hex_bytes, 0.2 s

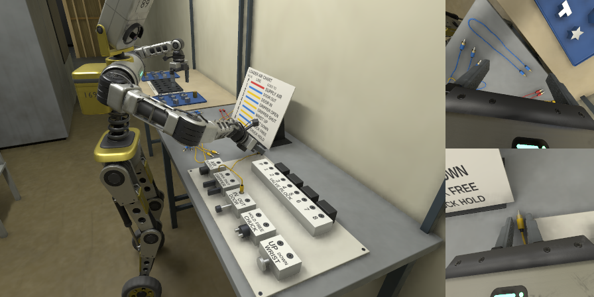R 166 588 1041, 67 66 34, 45 0 -89, 24. L -244 424 1542, 0 100 0, 52 0 85, 110. Base. Camera 1491, 0 49 87, 100 0 0

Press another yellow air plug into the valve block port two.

9017FF719800800800C82800800800800800800000800800800
